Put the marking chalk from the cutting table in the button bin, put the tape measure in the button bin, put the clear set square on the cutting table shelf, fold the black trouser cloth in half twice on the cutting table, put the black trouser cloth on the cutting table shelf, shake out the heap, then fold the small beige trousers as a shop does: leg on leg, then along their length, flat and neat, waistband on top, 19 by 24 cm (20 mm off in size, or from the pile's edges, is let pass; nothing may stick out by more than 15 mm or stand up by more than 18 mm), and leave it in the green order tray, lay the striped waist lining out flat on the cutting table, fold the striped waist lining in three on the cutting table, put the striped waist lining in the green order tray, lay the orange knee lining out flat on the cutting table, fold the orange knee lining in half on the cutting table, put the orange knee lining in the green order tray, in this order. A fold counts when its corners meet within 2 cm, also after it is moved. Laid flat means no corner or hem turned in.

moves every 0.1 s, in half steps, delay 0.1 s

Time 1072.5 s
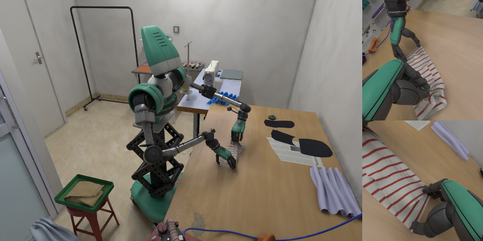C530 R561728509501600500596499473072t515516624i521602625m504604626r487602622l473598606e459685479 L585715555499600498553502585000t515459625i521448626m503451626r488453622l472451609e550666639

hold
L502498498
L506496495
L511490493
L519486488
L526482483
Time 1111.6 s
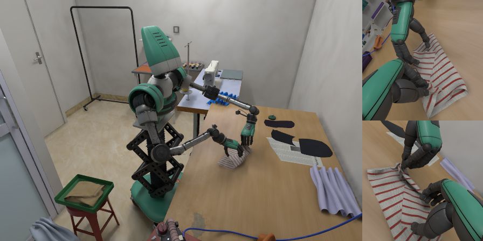C530 R578721523519598500598481500051t515514624i521580626m504580626r488581622l473582609e469686484 L600715545506600496555500583000t514457625i521448626m504454626r487453622l472452609e552659619

R509502507
hold
hold
R498500500
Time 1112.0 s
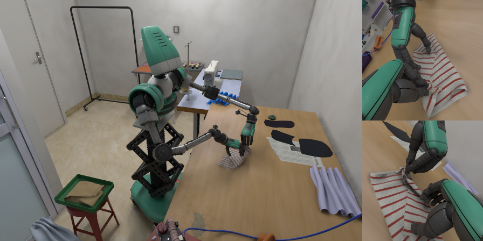C530 R581722525520598500598480504052t515514624i521580626m504580626r488581622l473583609e471687485 L600715545506600496555500583000t514457625i521448626m504454626r487453622l472452609e552659619

hold
R500504500e502496496
R502510502
R504512502
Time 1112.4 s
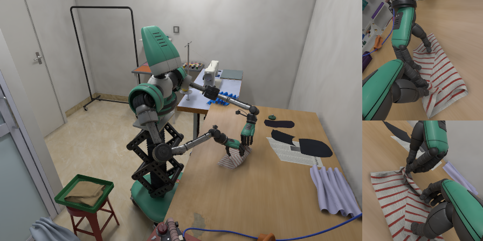C530 R581723525520598500598480504052t515514624i521580626m504580626r488581622l473583609e471686485 L600715545506600496555500583000t514457625i521448626m504454626r487453622l472452609e552659619

R502512504
R502510502
R502510502
R502506500
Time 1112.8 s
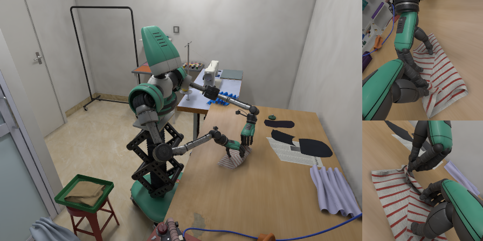C530 R581725526520598500598480504052t515514624i521580626m504580626r488581622l473583609e471687486 L600715545506600496555500583000t514457625i521448626m504454626r487453622l472452609e552659619

R500502500
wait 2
R494500499 L498500500500502502500
R490500497 L494502501
R483500494 L492502501502500504500
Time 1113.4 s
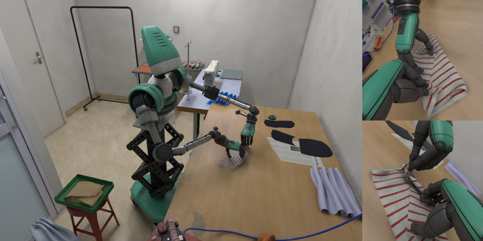C530 R581726526520598500598480504052t515514624i521580626m504580626r488581622l473583609e471687486 L600715545505600496556500583000t514457625i521448626m504454626r487453622l472452609e552659619

R477500492 L492504505503500506500
R475498493 L492504503503502506500
R477500492 L490506503503502506500
R481500494 L492504501501502506500
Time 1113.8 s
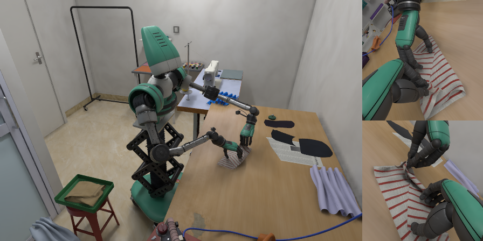C530 R577726524521598500598479504052t515514624i521580626m504580626r488581622l473583609e467687484 L598716545502600498556501583000t514457625i521448626m504454626r487453622l472452609e552659618

R487500493 L494502503
R494498497 L498500502500500502500
hold
hold
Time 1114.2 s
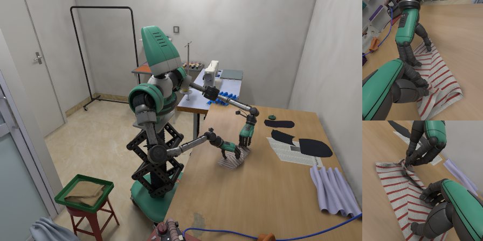C530 R574726523521598500598479504052t515514624i521580626m504580626r488581622l473583609e464687482 L597717546499600498557502582000t514457625i521448626m504454626r487453622l472452609e552659617

hold
R500494502
R502488502
R508484503
R515486506
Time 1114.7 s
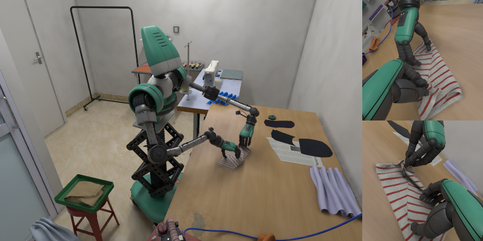C530 R574725523520598500598480504052t515514624i521580626m504580626r488581622l473583609e465687482 L597717546499600498557502582000t514457625i521448626m504454626r487453622l472452609e551659617

R519492510
R523498512
R521506508 L498500500
R517508506
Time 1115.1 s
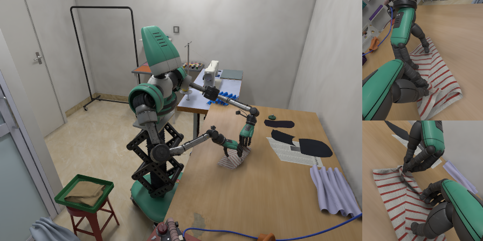C530 R578723525520598500598480504052t515514624i521580626m504580626r488581622l473583609e469687484 L597717546499600498557502582000t514457625i521448626m504454626r487453622l472452609e551659617

R508512503
R502512502
hold
R500502500
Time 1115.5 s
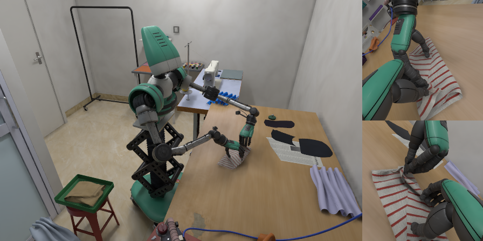C530 R580726526520598500598480504052t515514624i521580626m504580626r488581622l473583609e471687486 L597717546499600498557502582000t514457625i521448626m504454626r487453622l472452609e551659617

hold
hold
R500500500
hold
hold
R498502500
hold
hold
R500502500
hold
Rt500499500
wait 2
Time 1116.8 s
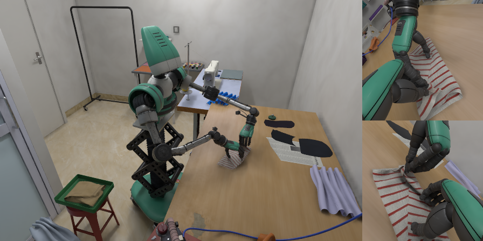C530 R580726526520598500598480504051t515514625i521580626m504580626r488581622l473583609e470687486 L597717546499600498557502582000t514457625i521448626m504454626r487453622l472452609e551659617

R500502500
hold
Rt501498501
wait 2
R496504498t501498500
R492504497 L498502502
R485504494 L496502502
R481502492 L494504503
R479502492t499495500 L492504503
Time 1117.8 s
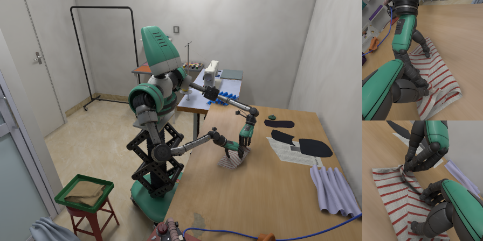C530 R579726525520598500598480504050t516515625i521580626m504580626r488581622l473583609e469687485 L596717546499600498557502582000t514457625i521448626m504454626r487453622l472452609e551659618

R481502492 L492504505
R483502494 L494504505
R487502493 L496502502
hold
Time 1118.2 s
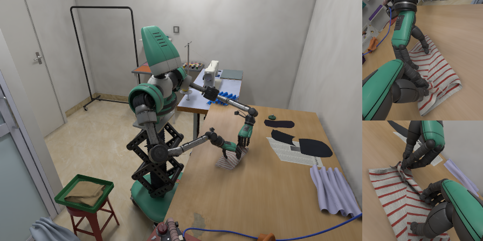C530 R575726524520598501598480504052t516514625i521580626m504580626r488581622l473583609e466687483 L595718547499600498557502582000t514457625i521448626m504454626r487453622l472452609e551661620

Rt498496500
hold
hold
L494502501
L486504501500498500500
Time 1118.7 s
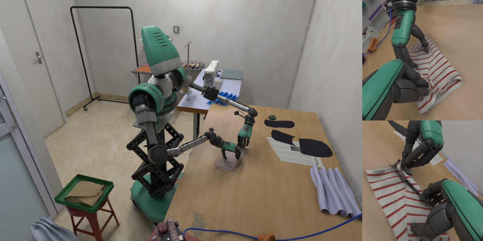C530 R574726523520598501598480503053t515513624i521580626m504580626r488581622l473583609e465687483 L595718547499600498557502582000t514457625i521448626m504454626r487453622l472452609e551661620

L478508504500496500500
Rt499498500 L473508507500494500500
L471508507500494500500
L470510505500494500500
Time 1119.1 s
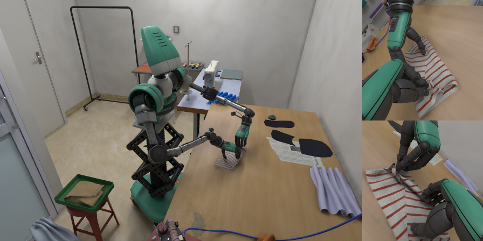C530 R574726523520598501598480503053t515513624i521580626m504580626r488581622l473583609e465687483 L590720548499600498554502584000t514457625i521448626m504454626r487453622l472452609e551664626

Rt499498500 L472516503
Rt499498500 L476520501500496502500
Rt499498500 L482518500
Rt499498500 L486512499
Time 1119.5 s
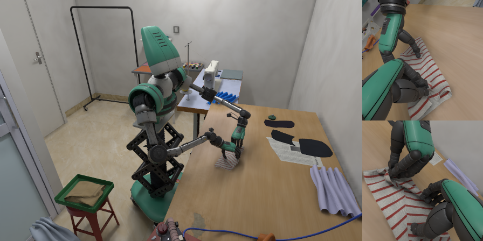C530 R574726523520598501598480504053t515513624i521580626m504580626r488581622l473583609e465687483 L584723548499600499551502586000t514457625i521448626m504454626r487453622l472452609e549668632

Rt499499499 L492506499
hold
hold
hold
L500500500
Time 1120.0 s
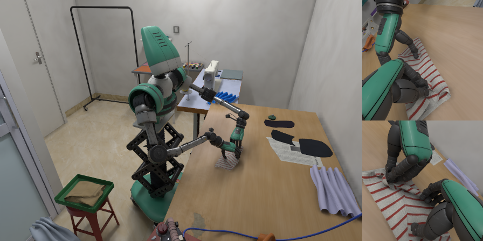C530 R574726523520598500598480504053t515513623i521580626m504580626r488581622l473583609e465687483 L583725548499600499551502586000t514457625i521448626m504454626r487453622l472452609e549669633

Rt500499501 L500502500
hold
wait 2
L500502500
hold
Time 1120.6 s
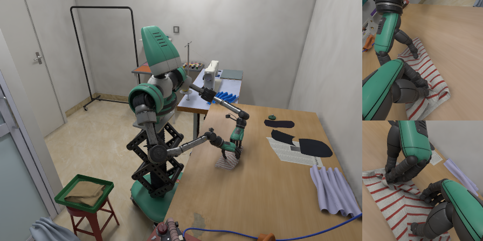C530 R574726523520598500598480504052t515513624i521580626m504580626r488581622l473583609e465687483 L583725548499600499551502586000t514457625i521448626m504454626r487453622l472452609e548669633

L500502500
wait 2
Rt500500501
hold
L500502500
Rt500499500
hold
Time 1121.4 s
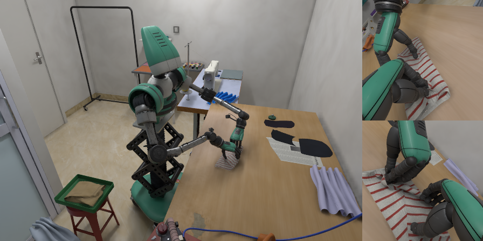C530 R574726523520598500598480504052t515513625i521580626m504580626r488581622l473583609e465687483 L583725548499600499551502586000t514457625i521448626m504454626r487453622l472452609e548669633

Rt500499499
hold
hold
L500502500
L500504500
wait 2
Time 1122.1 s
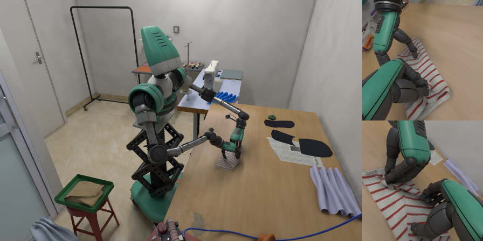C530 R574726523520598500598480504052t515513624i521580626m504580626r488581622l473583609e465687483 L583726548499600499551502586000t514457625i521448626m504454626r487453622l472452609e548669633

hold
L500504500
hold
L500504500
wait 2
R498502498
R493502495
R489502491
R485500490t499499501
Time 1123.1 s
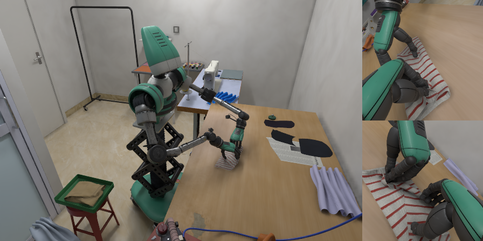C530 R573726523520598500598480504051t515514624i521580626m504580626r488581622l473583609e464687482 L583726548499600498551502586000t514457625i521448626m504454626r487453622l472452609e548669632

R483500488t499498501
R485502488
R485502488
R485502488t499496500
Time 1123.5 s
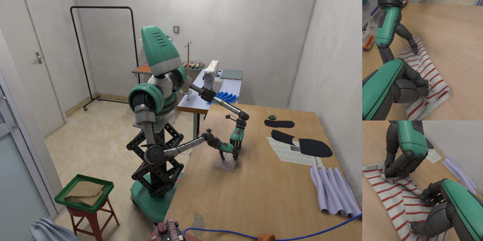C530 R570726520520598500598480503050t516516625i521580626m504580626r488581622l473583609e461686480 L583726548499600498551502586000t514457625i521448626m504454626r487453622l472452609e548669632

R484502486
R486502485t498495500
R489502489
R491502491
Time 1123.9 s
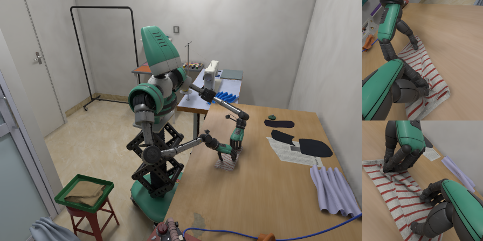C530 R567726518520598501598480504051t515514625i521580626m504580626r488581622l473583609e457685478 L583726548499600498551502586000t514457625i521448626m504454626r487453622l472452609e548669632

Rt499496500
hold
Rt499496500
hold
R500502498t499496500
R498502496t499496499
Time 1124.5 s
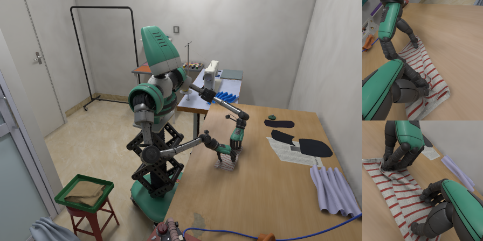C530 R566726517520598501598480503052t515514625i521580626m504580626r488581622l473583609e456684477 L583726548499600498551502586000t514457625i521448626m504454626r487453622l472452609e548669632

R493502493e493490491
R491502489
R489502487
R488502485
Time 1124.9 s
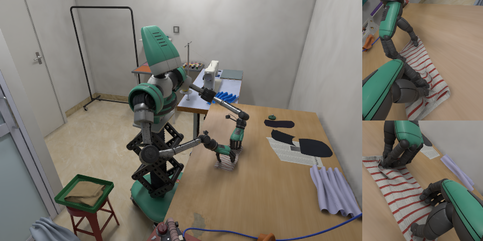C530 R564726515520598500598480503053t515512624i521580626m504580626r488581622l473583609e455683476 L583726548499600498551502586000t514457625i521448626m504454626r487453622l472452609e548669632

R488502483
R488502483
R488502485t499498501
R491500487t499498501
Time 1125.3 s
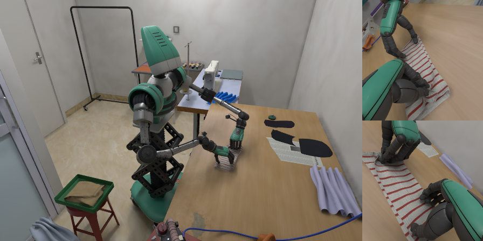C530 R562726512520598501598480503053t515512624i521580626m504580626r488581622l473583609e452681474 L583726548499600498551502586000t514457625i521448626m504454626r487453622l472452609e548669632

R493500491t499498501
R497502492
Rt499499500
R500502498
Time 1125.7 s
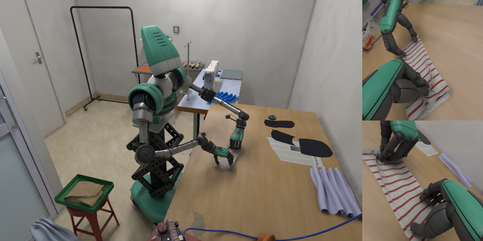C530 R561726511520598501598480503052t516513625i521580626m504580626r488581622l473583609e450680472 L583726548499600498551502586000t514457625i521448626m504454626r487453622l472452609e548669632

Rt498498500
Lt505465482i497521490m501509494
L500502502498500500500t506463480i497523489
Rt497498500 L500502502496500500500t506462480
Lm501510494
hold
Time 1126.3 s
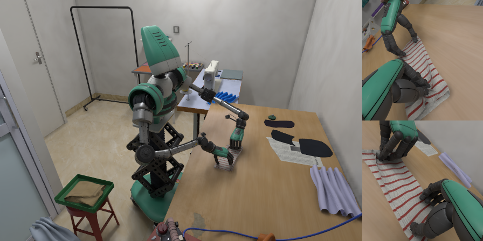C530 R561726511520598501598480503052t516513625i521580626m504580626r488581622l473583609e450680472 L583726548499600497551503586000t514455625i522449626m504454625r487453622l472452609e548669633

hold
Lt500494496i498493501m500493500r501493500l499494500
Lt499506499
Li498493501m500493500r501493500l499494500
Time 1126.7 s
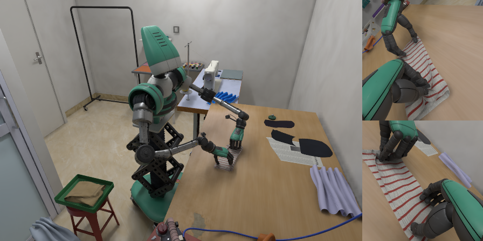C530 R561726511520598501598480503052t515513625i521580626m504580626r488581622l473583609e450680472 L583726548499600497551504586000t514454624i522445627m505450625r488450622l472449609e548669633

Lt498511501i499493501m500493500r501493500l500493500
Li500493501m500493500r500493499l500492500
Li500493500m500493499r500493499l500491501
Li500493500m500492500r499492499l500490501
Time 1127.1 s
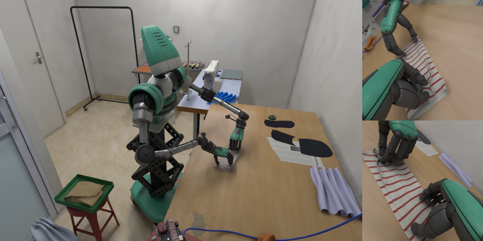C530 R561726511520598501598480503052t514513625i521580626m504580626r488581622l473583609e450680472 L583726548499600497551504586008t513464624i521438628m505443624r489441621l471440609e548669633

Li500493500m500491501r499491500l501489500
Li500493500m500490502r499490501l502491499
Rt499499500 Li500493499m499490501r499491501l501491499
Rt499499500 Li500493499m499492500
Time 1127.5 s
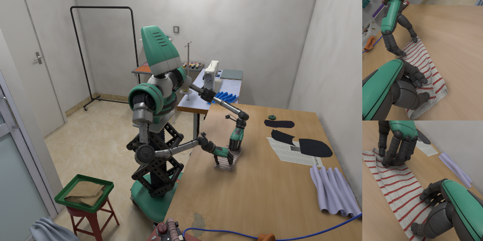C530 R561726511520598501598480503052t514513625i521580626m504580626r488581622l473583609e450680472 L583726548499600497551504586018t512465624i521431627m505432625r488430621l472428610e548669633

Rt499499499 Lr500497500
Li500499499m500498500
R500502498
R498502496t500499500
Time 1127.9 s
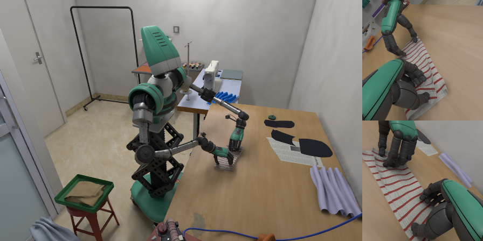C530 R561726510520598501598480503052t514513624i521580626m504580626r488581622l473583609e450680472 L583726548499600497551504586024t512465624i521426626m504426625r487426622l472423609e548669633

R493500495
R491500491
R491500489
R491500489
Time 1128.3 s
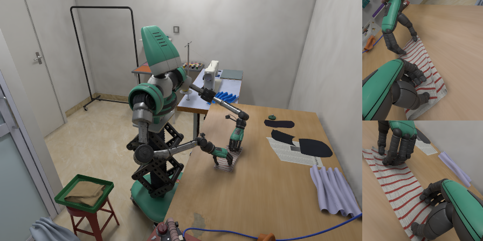C530 R559726509520598500598480503052t515514624i521580626m504580626r488581622l473583609e449679471 L583726548499600497551504586024t512465624i521426626m504426625r487426622l472423609e548669633

R491500491
R493502493500498500500t500498501
R495502494
hold
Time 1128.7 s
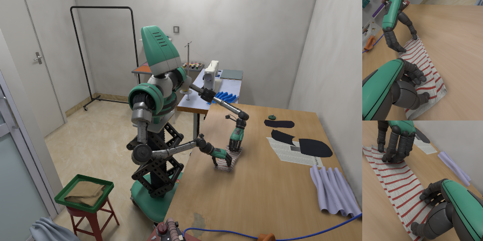C530 R557726507520598501598480504051t516514624i521580626m504580626r488581622l473583609e447677470 L583726548499600497551504586023t512465624i521426626m504426625r487426622l472423609e548669633

hold
Rt498497500
Rt498496500
L500492500
L500480500
Rt498496500 L502470500e509484507
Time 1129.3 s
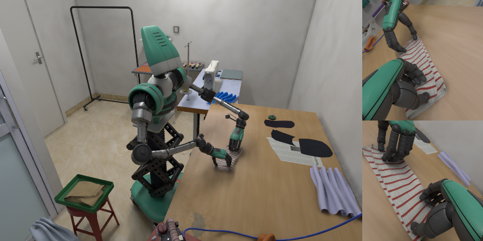C530 R557726507520598501598480504051t516514625i521580626m504580626r488581622l473583609e447677470 L583725548499600497551503586024t512465624i521426626m504426625r487426622l472423609e548669633

Rt498496500 L502466500
L500474500
Rt498497500 L500486498
hold
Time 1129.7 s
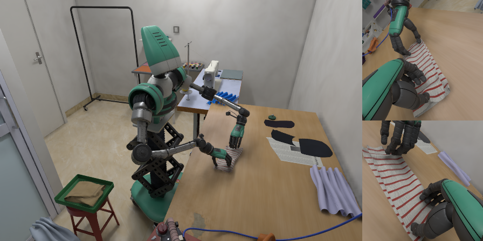C530 R557726507520598501598480504052t515513624i521580626m504580626r488581622l473583609e447677470 L583719548499600497551504586024t512465624i521426626m504426625r487426622l472423609e549667635

L500500500
hold
Rt499497500 L500500500500496502500t503513500i500501500m500502500r500501500l500502500
L502498500500488502500t503518500i500497500m500497500r500497500l500497500
L504496502500480500500t502516500m500497500
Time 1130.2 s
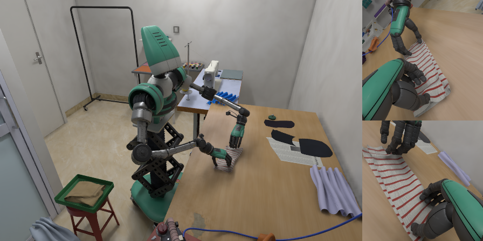C530 R557726507520598501598480504052t514513624i521580626m504580626r488581622l473583609e447677470 L583719548498600497550504587029t514471625i521427626m504427625r487426622l472424609e549667635

L506496501500472498500
Rt499498500 L508496503500466500500
L508496503500464500500
L508494501500464500500
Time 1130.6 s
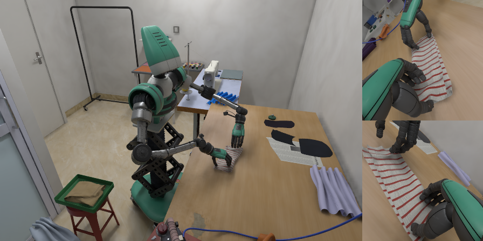C530 R557726507520598501598480504052t515513624i521580626m504580626r488581622l473583609e447677470 L584718549499600497533504594044t515483625i521424626m504423625r487423622l472421609e549667640

L506494501500466500500
Rt500498500 L506496501500466500500
L508496503500464500500
L508496503500464500500e499494524
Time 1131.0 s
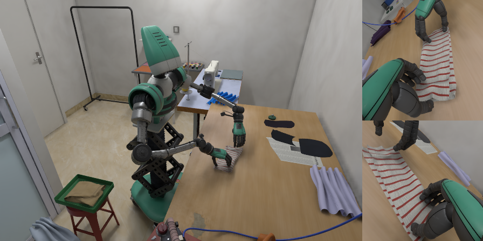C530 R557726507520598501598480504052t515513624i521580626m504580626r488581622l473583609e447677470 L586717549500600497507503600044t515483625i521424626m504423625r487423622l472421609e547668646

L506496501498466500500
L508496501500466500500
Rt500498500 L506496501500466500500
L506498501500464500500
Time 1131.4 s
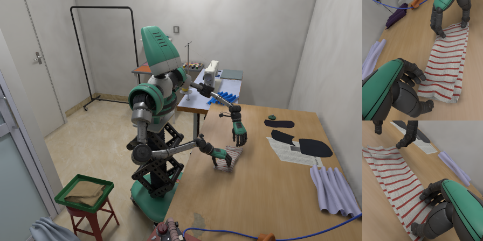C530 R557726507520598501598480504052t515513624i521580626m504580626r488581622l473583609e447677470 L588717550501600496481504598044t515483625i521424626m504423625r487423622l472421609e547667650

L506502501500464500500
L506504499500464500500
L506504499500466500500
L506502499500466500500
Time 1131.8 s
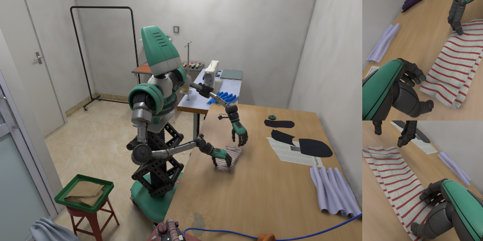C530 R557726507520598501598480504052t515513624i521580626m504580626r488581622l473583609e447677470 L589717550502600497453504588044t515483625i521424626m504423625r487423622l472421609e546668651

L506502499502464500500
L506504499502464500500
L506504499500466500500e499506488
L506504499500466500500
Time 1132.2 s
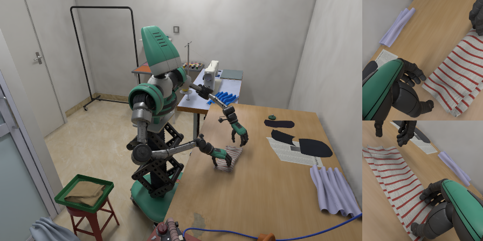C530 R557726507520598501598480504052t515513624i521580626m504580626r488581622l473583609e447677470 L591718550502600498435503575044t515483625i521424626m504423625r487423622l472421609e545671650

L506504499500464500500
Rt500499501 L506504499500468502500
L504502500502476500500
L504502500502484500500
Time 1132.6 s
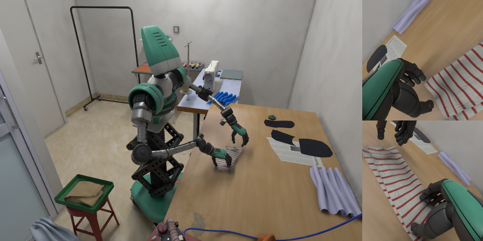C530 R557726507520598501598480504052t515513624i521580626m504580626r488581622l473583609e447677470 L592718550502600498418503557044t515483625i521424626m504423625r487423622l472421609e544673646

Rt500499500
hold
hold
L496502498500498500500
L494504497500494500500
